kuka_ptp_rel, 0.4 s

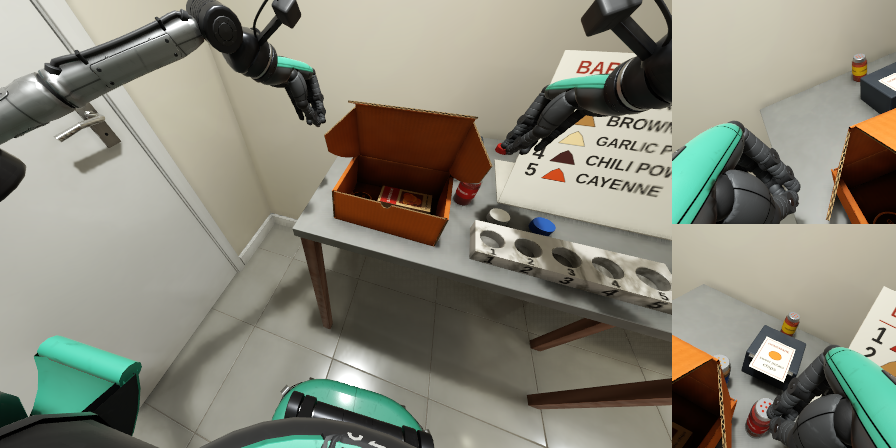R joints 130 62 -113 112 -100 53 -115, 563 -183 197, 9 31 -95, 99 -7 8, 0, tips 14 39 123, 21 48 125, 4 49 125, -13 51 122, -27 53 109. L joints 104 60 -83 98 86 -56 41, 600 181 197, 4 -35 -93, -99 12 -8, 0, tips 15 -41 123, 21 -51 125, 4 -49 125, -12 -51 121, -28 -53 109. Torso joints 227. Base. Head 14 41. Camera 144 21 413, 62 18 -76, 24 -97 -4

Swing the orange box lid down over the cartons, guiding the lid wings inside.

R: PTP_REL {A1 -0.49, A2 -0.05, A3 0.20, A4 -0.84, A5 1.26, A6 -1.02, A7 -1.48}
R: GRIP(0.6)
L: PTP_REL {A1 -0.03, A2 -0.02, A3 0.00, A4 -0.09, A5 0.04, A6 0.03, A7 -0.08}
